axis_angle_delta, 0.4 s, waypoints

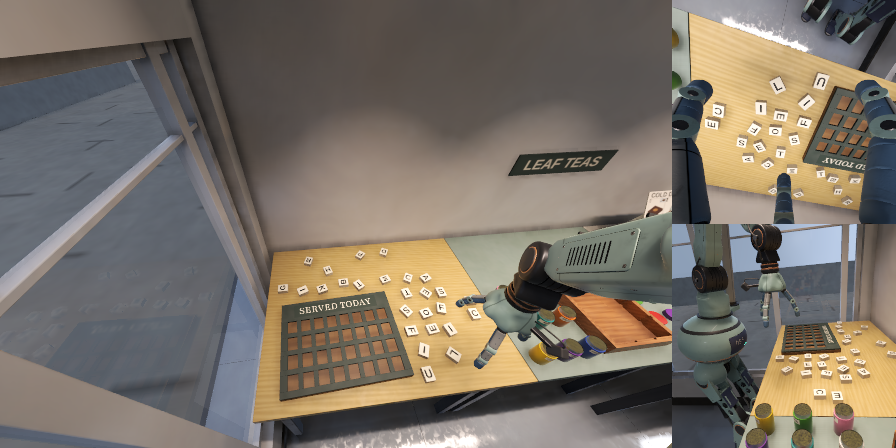R 326 -114 236, 0 0 -100, 0 100 0, 142, tips 0 -82 147, 71 41 147, -71 41 147. Base. Camera 55 220 790, 74 9 -66, 12 -99 0

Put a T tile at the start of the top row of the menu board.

position: 0.0 0.0 -10.2; rotation: 0.05 1.00 -0.01 0.3
base: 0.0 0.0 0.0
